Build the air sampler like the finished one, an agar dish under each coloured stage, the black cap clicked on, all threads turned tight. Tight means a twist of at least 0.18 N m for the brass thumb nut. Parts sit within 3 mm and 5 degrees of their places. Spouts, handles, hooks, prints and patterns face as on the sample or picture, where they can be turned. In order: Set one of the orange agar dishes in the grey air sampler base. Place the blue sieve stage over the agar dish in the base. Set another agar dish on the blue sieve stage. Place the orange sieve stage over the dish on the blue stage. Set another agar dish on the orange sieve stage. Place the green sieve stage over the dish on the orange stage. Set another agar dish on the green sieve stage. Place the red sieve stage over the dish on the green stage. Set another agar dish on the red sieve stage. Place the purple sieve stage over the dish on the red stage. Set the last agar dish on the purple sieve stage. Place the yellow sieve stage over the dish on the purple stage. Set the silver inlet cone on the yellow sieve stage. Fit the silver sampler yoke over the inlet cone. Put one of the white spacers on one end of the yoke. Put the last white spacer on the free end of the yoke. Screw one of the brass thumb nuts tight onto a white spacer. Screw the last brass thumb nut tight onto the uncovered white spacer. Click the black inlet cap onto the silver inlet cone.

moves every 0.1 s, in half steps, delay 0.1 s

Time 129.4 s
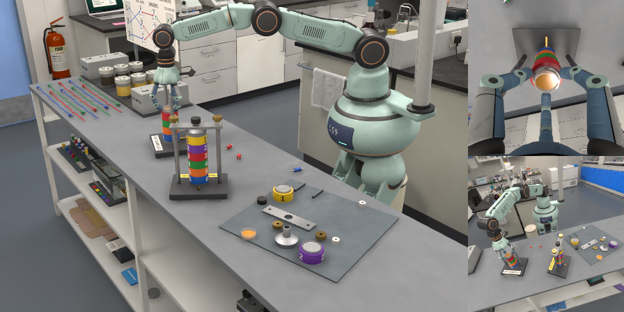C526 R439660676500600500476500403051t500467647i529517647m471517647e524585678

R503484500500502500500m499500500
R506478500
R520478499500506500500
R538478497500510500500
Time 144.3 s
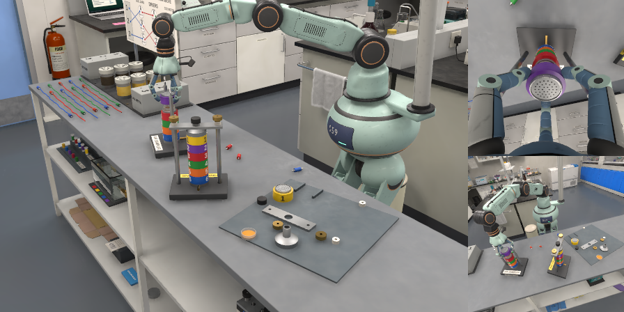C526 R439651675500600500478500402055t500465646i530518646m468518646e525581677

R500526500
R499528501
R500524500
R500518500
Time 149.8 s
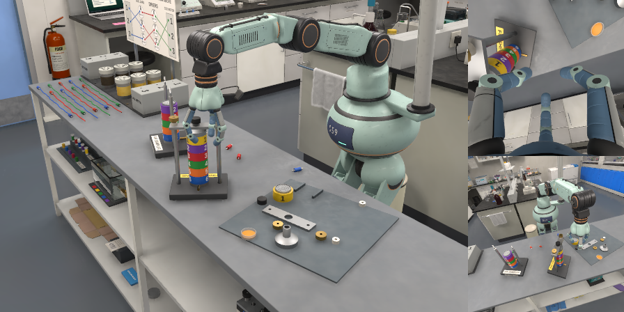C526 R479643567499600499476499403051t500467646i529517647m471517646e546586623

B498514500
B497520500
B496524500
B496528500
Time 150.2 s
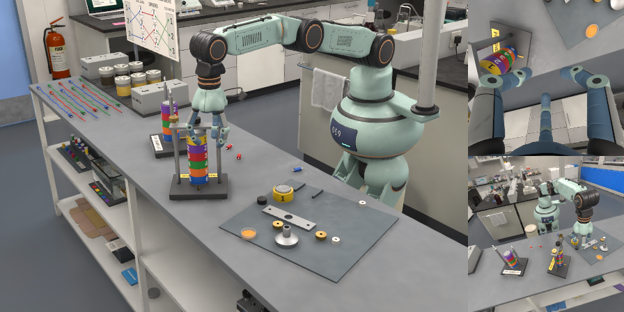C526 R483643561499600499476499403051t500467646i529517647m471517646e550586617

B496531500
B495534500
B495535500
B495536500
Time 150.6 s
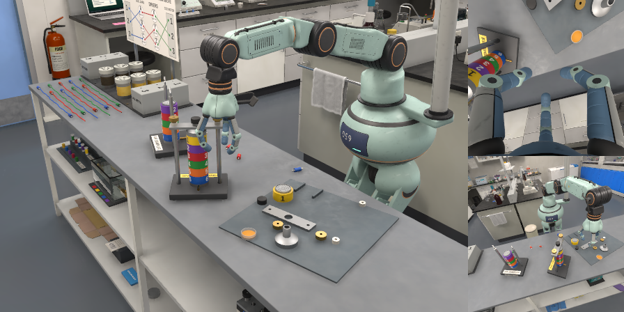C526 R491643550499600499476499403051t500467646i529517647m471517646e559586605

B495535500
B495533500
B495531500
B496528500
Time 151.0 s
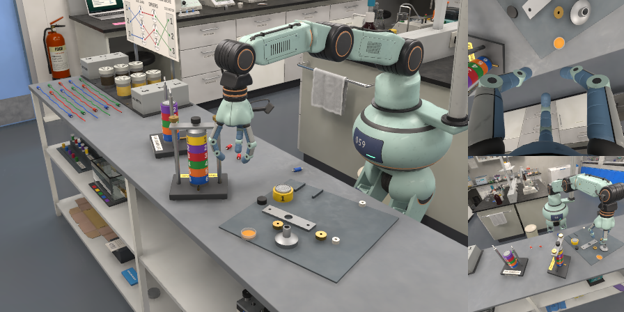C526 R500643537499600499476499403051t500467646i529517647m471517646e567586592

B497524500
B497519500
B498513500
B499508500
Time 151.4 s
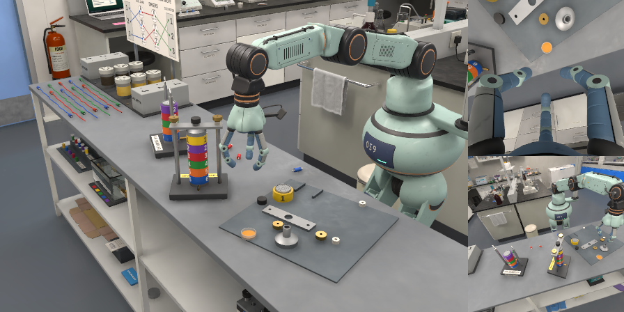C526 R505643529499600499476499403051t500467646i529517647m471517646e572586586

hold
hold
hold
hold
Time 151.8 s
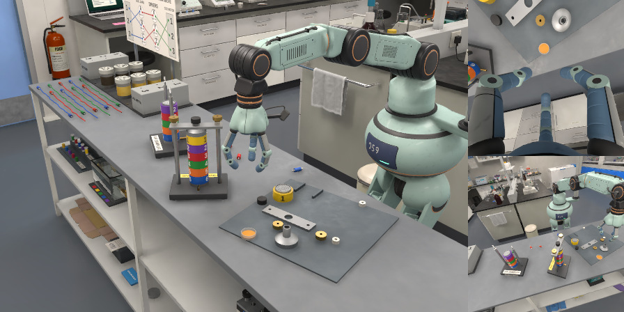C526 R506643528499600499476499403051t500467646i529517647m471517646e573586585

hold
R500514500
R499530501501500499500
R499548501
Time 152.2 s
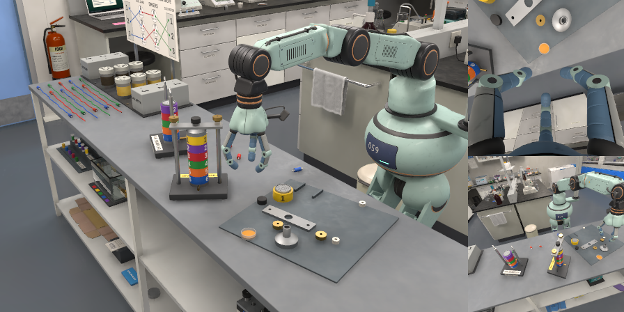C526 R506645528499600499476499403051t500467646i529517647m471517646e573587585

R499566501501500499500
R500580503
R499592504
R499596504
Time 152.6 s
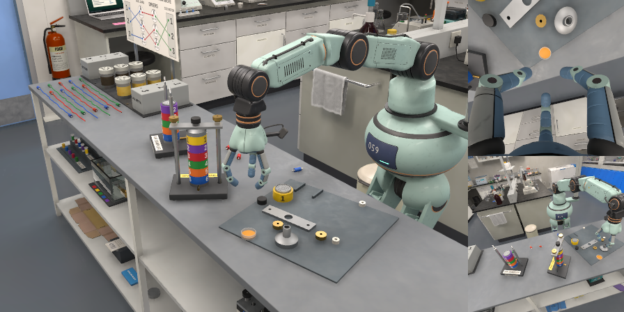C526 R506661529500600500476500403051t500467646i529517647m471517646e572590584

R500594503
R499584501
R499572501
R499554501
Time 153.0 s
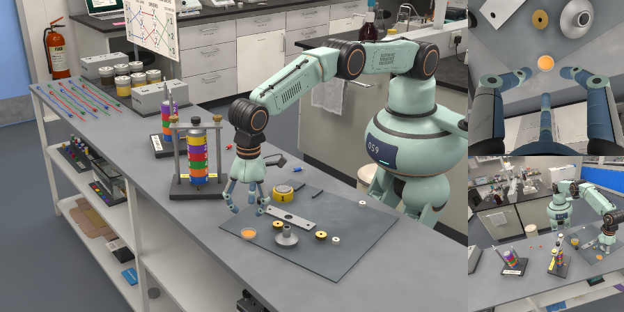C526 R506678529501600500476500403051t500467646i529517647m471517646e571597584

R501538501
R500518500
R500506500
hold
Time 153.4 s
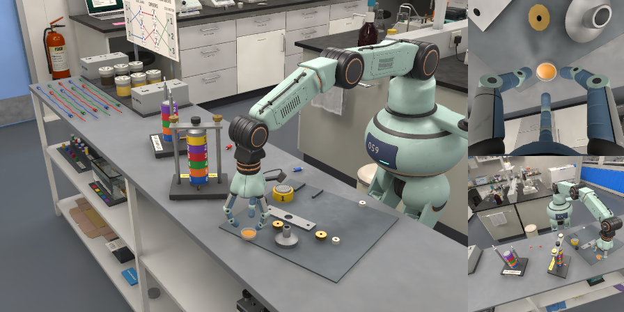C526 R506687529500600500476500403051t500467646i529517647m471517646e570601583

hold
R500518500
R501536499
R501536499
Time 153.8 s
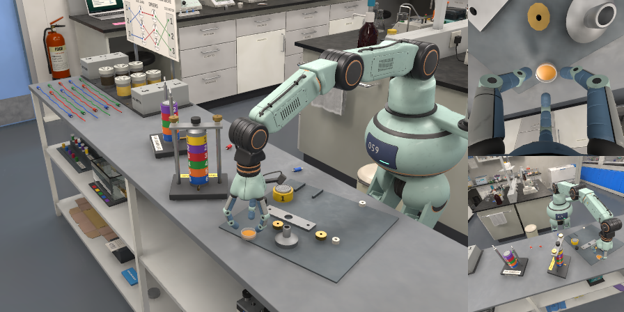C526 R506691530500600500476500403051t500467646i529517647m471517646e570604583

R500526500t500504501i495497500m504498501
R500516500
R500510500t500505500i495497500m504498500
R500504500t500506500i495497500m505497500
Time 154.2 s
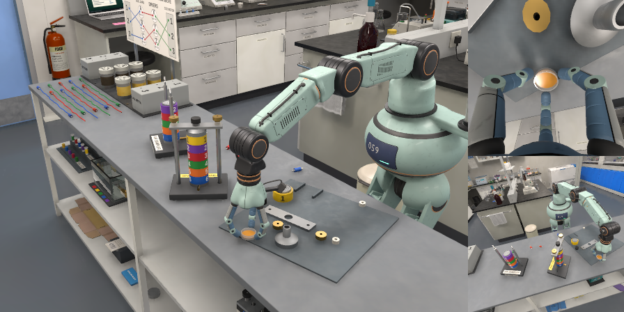C526 R506695529500600500476500403043t500471647i525514647m474515647e570607583

Rt500506500i495497500m505497500
Rt500506500i495497500m505498500
Rt500503498i496498498m504498498
Rt500506497i492495496m508495496
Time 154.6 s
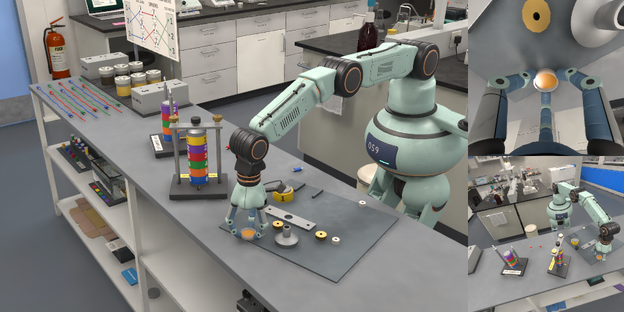C526 R506695529500600500476500403038t500474647i523513648m476514647e570607583

Rt500509496i488493494m512492494
Rm511493495
hold
R500498500
R497486506
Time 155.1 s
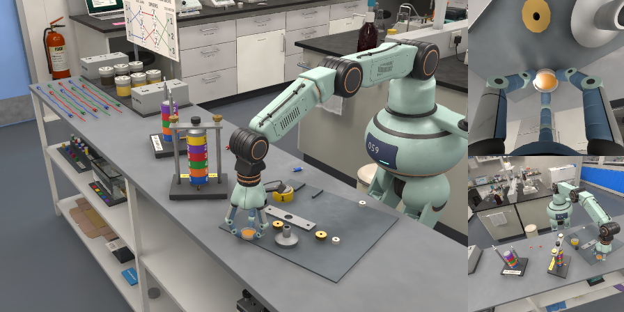C526 R506695529500600500476500403036t500474647i522512646m477513646e570607583

R496468516
R491448530
R486432542
R485422552
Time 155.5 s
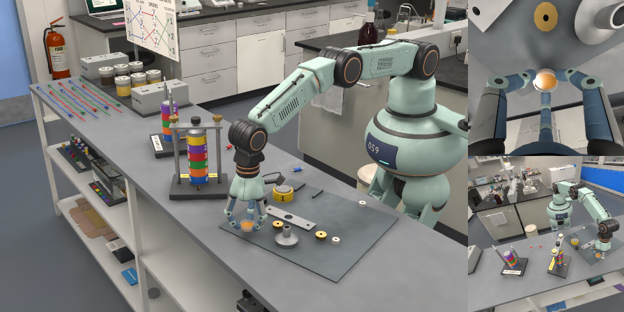C526 R505687534500600500476500403036t500474647i522512646m477513646e569594586

R484416559500502500500
R482414560
R483412563
R481414564
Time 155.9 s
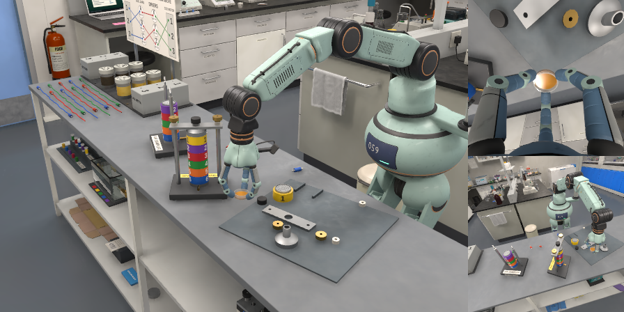C526 R501668547500600499475499403036t500474647i522512646m477513646e569576595

R480416566503502500500
R480418566
R481418567
R480420569500502500500
